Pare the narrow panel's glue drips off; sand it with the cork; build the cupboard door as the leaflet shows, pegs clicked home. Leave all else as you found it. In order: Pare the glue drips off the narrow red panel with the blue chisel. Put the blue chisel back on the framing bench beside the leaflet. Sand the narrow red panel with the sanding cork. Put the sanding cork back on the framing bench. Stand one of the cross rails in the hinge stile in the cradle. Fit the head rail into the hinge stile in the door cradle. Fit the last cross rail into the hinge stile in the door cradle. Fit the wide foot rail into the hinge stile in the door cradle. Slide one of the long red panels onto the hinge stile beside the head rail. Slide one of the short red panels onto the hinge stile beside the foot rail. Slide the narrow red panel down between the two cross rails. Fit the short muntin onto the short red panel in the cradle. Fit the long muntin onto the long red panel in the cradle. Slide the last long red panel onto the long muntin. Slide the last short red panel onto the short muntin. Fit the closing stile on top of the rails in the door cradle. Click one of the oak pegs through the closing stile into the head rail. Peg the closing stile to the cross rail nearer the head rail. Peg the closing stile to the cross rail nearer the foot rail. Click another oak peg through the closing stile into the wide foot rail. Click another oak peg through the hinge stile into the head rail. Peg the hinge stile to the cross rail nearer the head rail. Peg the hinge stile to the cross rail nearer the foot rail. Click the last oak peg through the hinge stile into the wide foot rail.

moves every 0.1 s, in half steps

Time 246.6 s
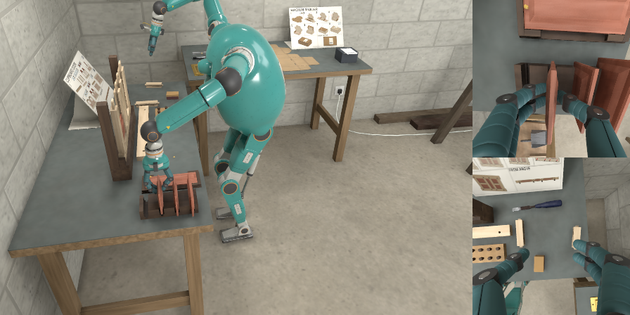C535 R386671754471596494483501598068t500457645i512542646m488542646e462602801 L434710507499600499598501519010t500514645i512487646m488487646e496622535

L499426501
L497406503
L496400513
L487412540
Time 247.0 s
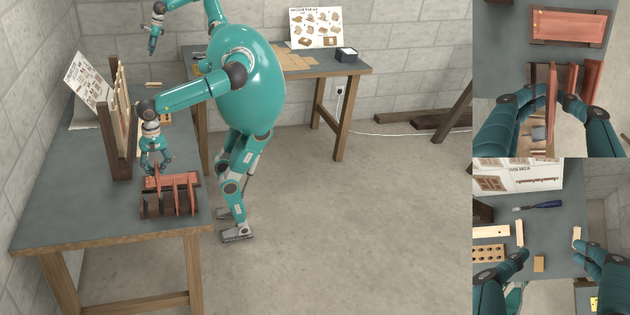C535 R386671754471596494483501598068t500457645i512542646m488542646e462602802 L433690509500600500598500520010t500514645i512487646m488487646e501617536

L477428567
L472444584
L469452592
L470456594
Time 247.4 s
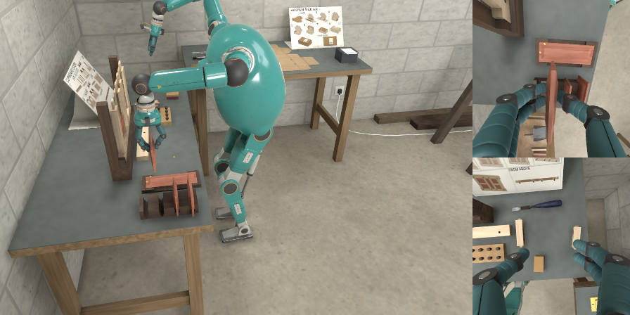C535 R386671754471596494483501599068t500457645i512542646m488542646e462602802 L426678528500600500598500520010t500514645i512487646m488487646e502614537

L469454595
L469454595e469486506
L468456594
L466456595
